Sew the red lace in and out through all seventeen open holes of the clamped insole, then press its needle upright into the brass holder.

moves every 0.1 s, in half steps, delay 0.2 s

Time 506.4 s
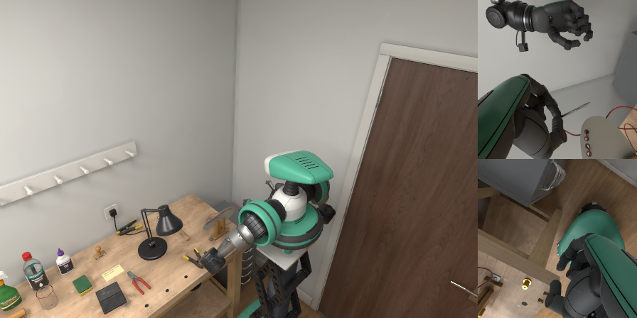C531 R540823624423537448526593526006t518532606i518562608m506544574r490540566l478540559e632786582 L512799602438547563429501430000t517461606i519448608m507455563r490457556l478458551e475778487

L494586507522500525500
L497574505516500519500e543522493
L497558503509500513500
L498540501
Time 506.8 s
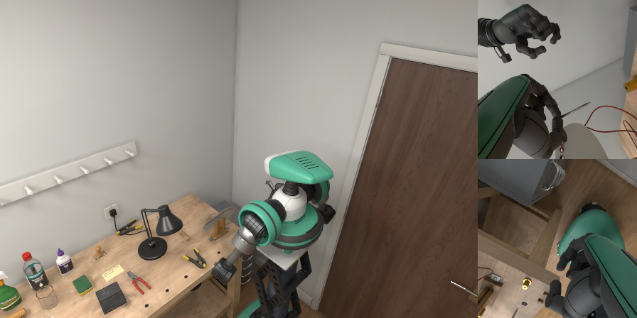C531 R540823624423537448526593526006t518532606i518562608m506544574r490540566l478540559e632786582 L511816604431523569429500429000t517461606i519448608m507455563r490457556l478458551e489786480

L498526501
L498512501
L500504500
hold
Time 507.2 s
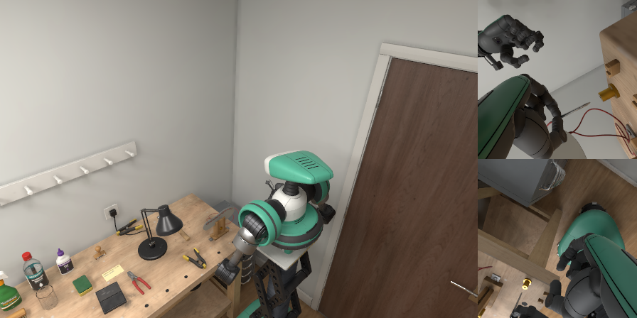C531 R540823624423537448526593526006t518532606i518562608m506544574r490540566l478540559e632786582 L511824604430519569429500429000t517461606i519448608m507455563r490457556l478458551e493788480

hold
hold
hold
hold
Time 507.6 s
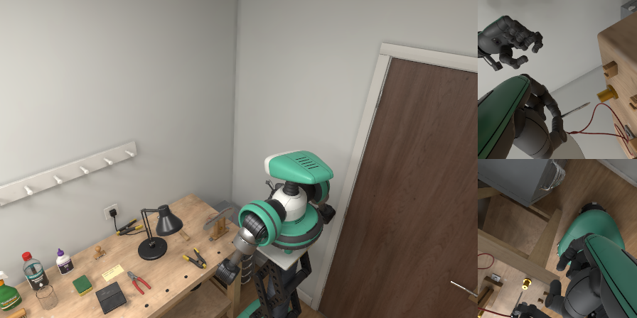C531 R540823624423537448526593526006t518532606i518562608m506544574r490540566l478540559e632786582 L511824604430519569429500429000t517461606i519448608m507455563r490457556l478458551e493788480

L498500501
hold
hold
L500498500
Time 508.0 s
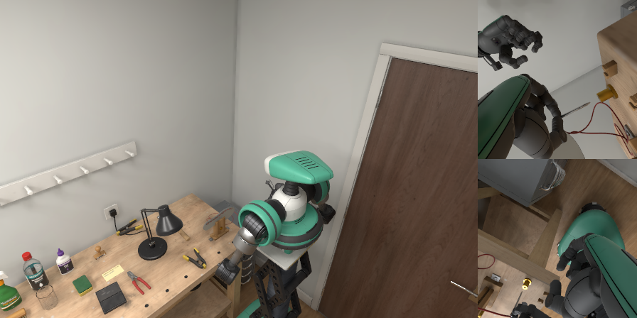C531 R540823624423537448526593526006t518532606i518562608m506544574r490540566l478540559e632786582 L511825604430519569429500429000t517461606i519448608m507455563r490457556l478458551e493788481

hold
hold
L501504498
L501508496
L501510496
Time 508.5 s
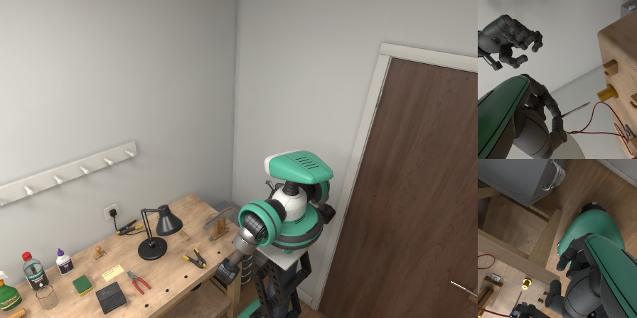C531 R540823624423537448526593526006t518532606i518562608m506544574r490540566l478540559e632786582 L511824604430519569429500429000t517461606i519448608m507455563r490457556l478458551e493788481

L501508496501500498500
hold
L501502498
hold
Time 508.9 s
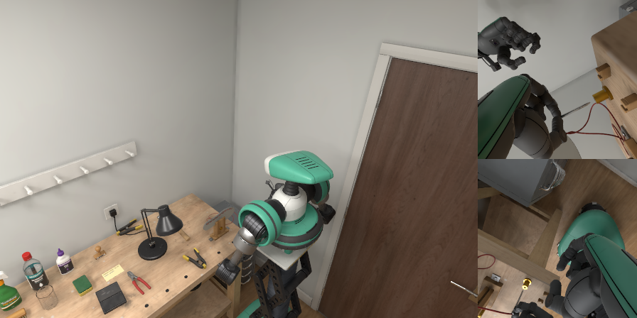C531 R540823624423537448526593526006t518532606i518562608m506544574r490540566l478540559e632786582 L511826603431519569429500429000t517461606i519448608m507455563r490457556l478458551e493788480

hold
L500500500
L500502500
L500504500
L500506500
L500506500
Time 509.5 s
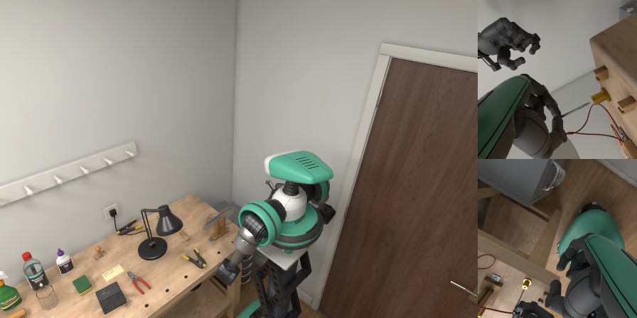C531 R540823624423537448526593526006t518532606i518562608m506544574r490540566l478540559e632786582 L511827603431519569429500429000t517461606i519448608m507455563r490457556l478458551e494788480

L500506500
L502506501
L502506501
L500504500
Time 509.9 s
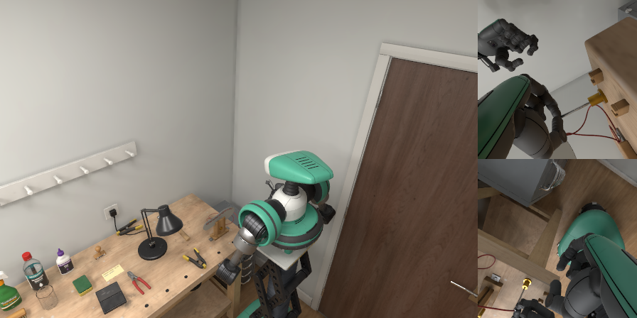C531 R540823624423537448526593526006t518532606i518562608m506544574r490540566l478540559e632786582 L511828603431519569429500429000t517461606i519448608m507455563r490457556l478458551e494789481

L500502500
hold
L500500500
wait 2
L500502500
hold
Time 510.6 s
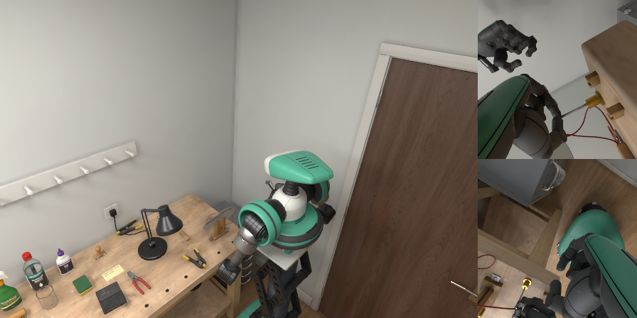C531 R540823624423537448526593526006t518532606i518562608m506544574r490540566l478540559e632786582 L511829603431519569429500429000t517461606i519448608m507455563r490457556l478458551e494789481

L500504500
L500508500
L500510500
L500510500
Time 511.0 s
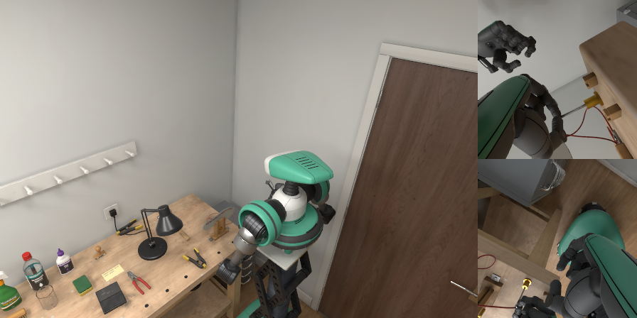C531 R540823624423537448526593526006t518532606i518562608m506544574r490540566l478540559e632786582 L511830603431519569429500429000t517461606i519448608m507455563r490457556l478458551e494789481

L500510500
L500512500
L500510500
L501512498
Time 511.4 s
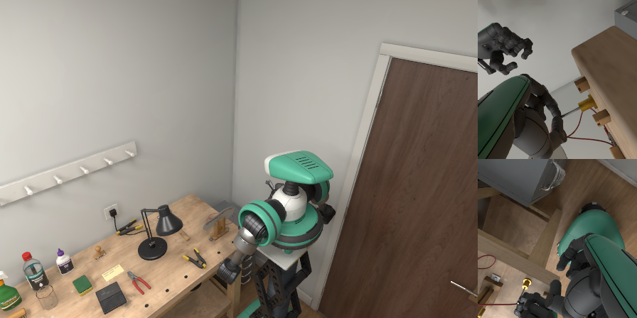C531 R540823624423537448526593526006t518532606i518562608m506544574r490540566l478540559e632786582 L511832604431519569429500429000t517461606i519448608m507455563r490457556l478458551e495789482

L501510498498500499500
L501512498
hold
hold
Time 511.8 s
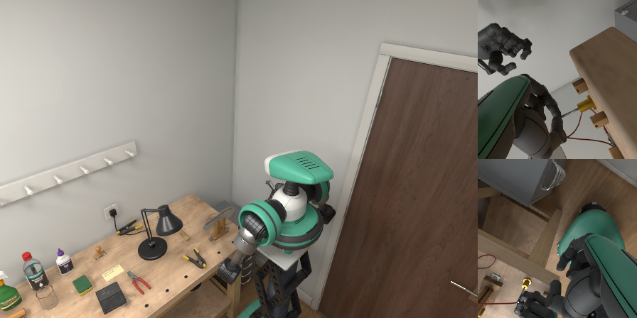C531 R540823623423537448526593527006t518532606i518562608m506544574r490540566l478540559e632786582 L511832604430519569430501429000t517461606i519448609m507455563r490457556l478458551e495789482

L501508498
L500506500
L500504500
L500502500
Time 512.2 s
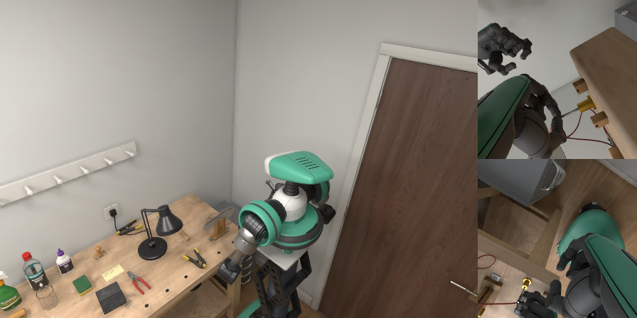C531 R540823623423537448526593526006t518532606i518562608m506544574r490540566l478540559e632786582 L511832604430519569430500429000t517461606i519448609m507455563r490457556l478458551e495789482

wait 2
R500500500 Lt503487492i503512491
Lt501495498i501505498
Lt500501500i500499500
Lt500502500
Lt500502500i500498500
Lt500503500i499497500
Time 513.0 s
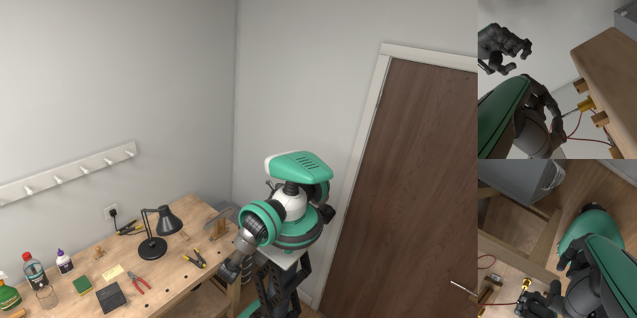C531 R540823623423537448526593526006t518532606i518562608m506544574r490540566l478540559e632786582 L511832604431520569429500429000t517462607i519448609m507455563r490457556l478458551e495789482

Lt500506501i499492500m500501502r500501502l500501501
Lt500510500i498488499m500501506r500502503l501502504
Lt500508501r500503505l501503504
Lt500504500i499494500m499500506r500501506l501501505
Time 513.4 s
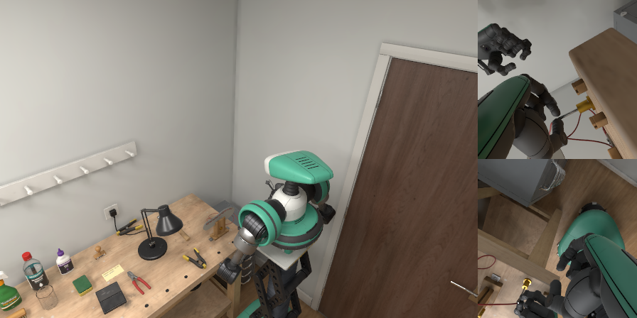C531 R540823624423537448526593526006t518532606i518562608m506544574r490540566l478540559e632786582 L511833604431520569429500429001t517465607i518444609m507456563r490457556l478458551e495789482

Li500498500m499500505r500500504
Lm500500504r500499503l500500503
Lm500500503r500500502
Lr500500502l500500502
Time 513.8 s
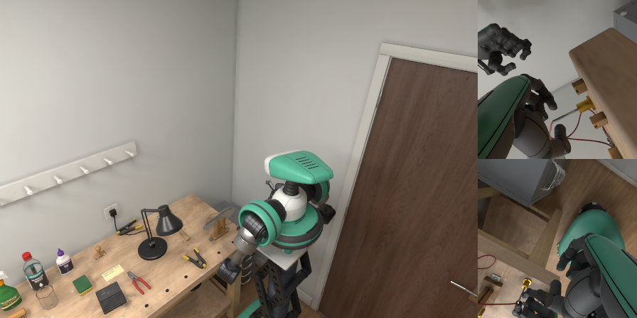C531 R540823624423537448526593526006t518532606i518562608m506544574r490540566l478540559e632786582 L511833604431520569429500429013t517473607i517434608m506457571r490459563l478461557e495789482

hold
L503498497r500501501l501500501
L508494492
L517488484
L523482477
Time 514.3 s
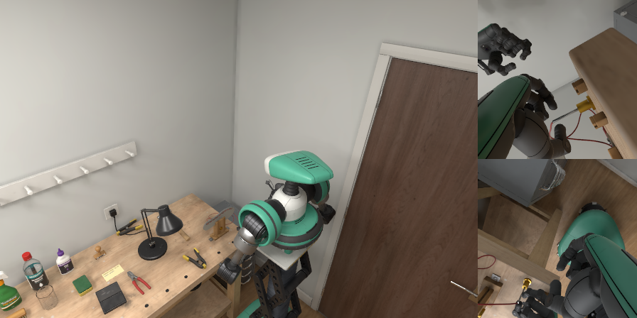C531 R540823624423537448526593526006t518532606i518562608m506544574r490540566l478540559e632786582 L511832603431520569429500429013t517473607i518434608m506457574r490459565l478461559e495789482

L528470472
L529460470
L523460475
L519466482
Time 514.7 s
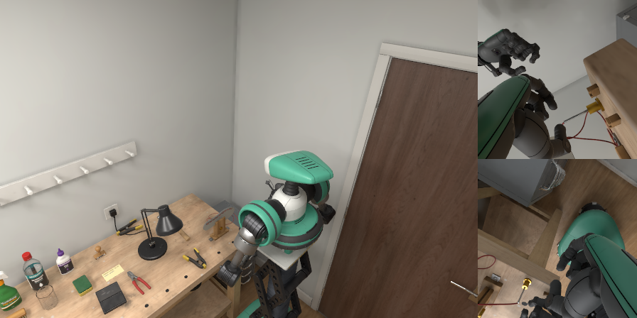C531 R540823624423537448526593526006t518532606i518562608m506544574r490540566l478540559e632786582 L517828598431520569429500429013t517473607i518434608m506457574r490460566l479461560e496789476

L511478491
L505488495
hold
hold
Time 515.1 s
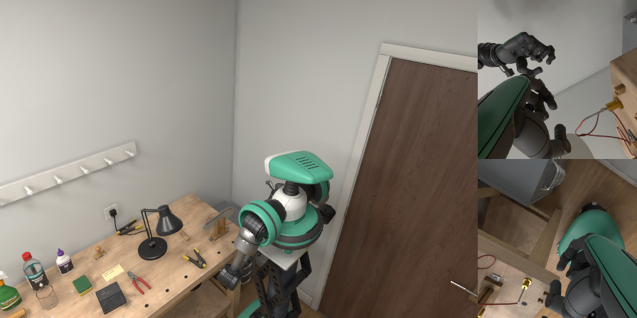C531 R540823624423537448526593526006t518532606i518562608m506544574r490540566l478540559e632786582 L520822595431520569429500429013t517473607i518434608m506457574r490460566l479461560e496788473

hold
hold
hold
hold
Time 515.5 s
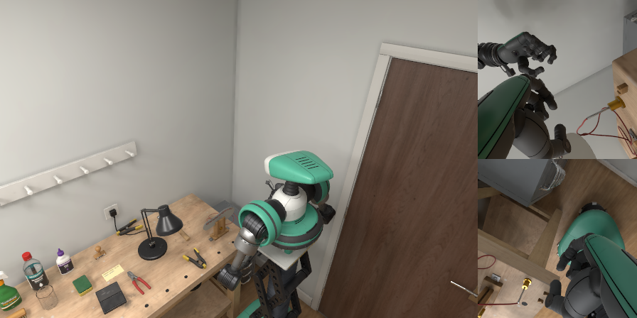C531 R540823624423537448526593526006t518532606i518562608m506544574r490540566l478540559e632786582 L520821595431520569429500429013t517473607i518434608m506457574r490460566l479461560e496788473

hold
hold
hold
hold
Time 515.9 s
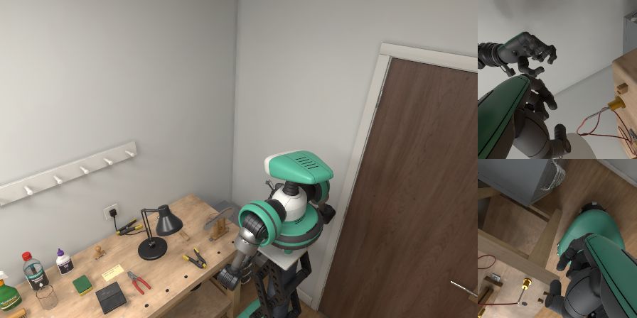C531 R540823624423537448526593526006t518532606i518562608m506544574r490540566l478540559e632786582 L520821595430520569429500429013t517473607i518434608m506457574r490460566l479461560e496788473

done
